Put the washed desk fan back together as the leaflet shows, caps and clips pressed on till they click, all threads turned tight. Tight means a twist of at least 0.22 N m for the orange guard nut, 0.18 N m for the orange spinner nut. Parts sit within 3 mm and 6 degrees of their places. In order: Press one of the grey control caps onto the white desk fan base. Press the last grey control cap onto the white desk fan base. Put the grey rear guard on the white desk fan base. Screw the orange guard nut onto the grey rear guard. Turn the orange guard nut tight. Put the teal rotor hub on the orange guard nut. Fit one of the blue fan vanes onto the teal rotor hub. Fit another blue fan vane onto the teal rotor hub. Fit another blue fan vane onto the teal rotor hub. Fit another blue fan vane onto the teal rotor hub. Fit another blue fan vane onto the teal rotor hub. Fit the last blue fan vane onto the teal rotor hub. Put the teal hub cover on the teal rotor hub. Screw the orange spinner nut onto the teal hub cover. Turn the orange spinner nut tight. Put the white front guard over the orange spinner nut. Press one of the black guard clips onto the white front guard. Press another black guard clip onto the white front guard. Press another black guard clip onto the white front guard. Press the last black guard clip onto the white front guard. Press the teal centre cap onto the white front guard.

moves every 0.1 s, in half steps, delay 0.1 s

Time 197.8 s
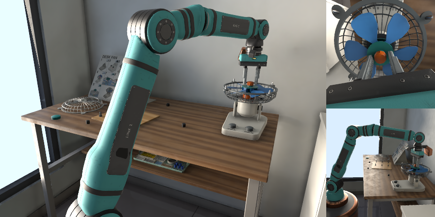C519 R602561525500600500400500498038

R498496500500352500500
R498496500500352500500
R498496498500354502500
R498496498500354502500
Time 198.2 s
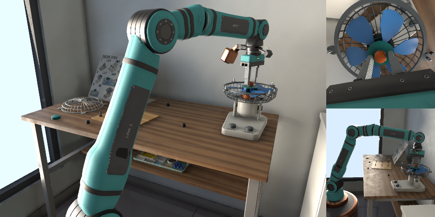C519 R602561525500600500433500426038

R498496498500354500500
R498498498500364500500
R498498498500402500500
R498498498498444500500
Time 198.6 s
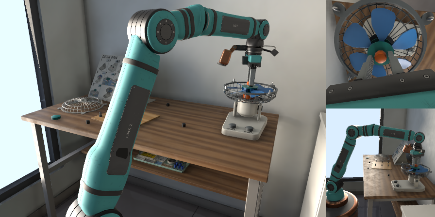C519 R602561525500600500500500400038

hold
R496496499
hold
hold
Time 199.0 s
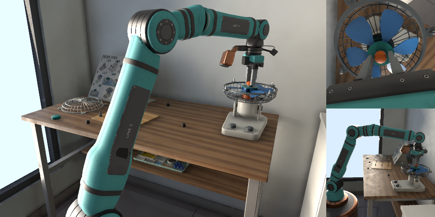C519 R602561525500600500510500401038

R498496498500502500462
hold
hold
hold
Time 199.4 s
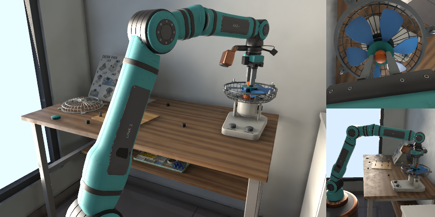C519 R602561525500600500509500400028

R498498498500510500500
R498498498500548500500
R498498498500592498500
R498498498500624498500
R498498498500640498500
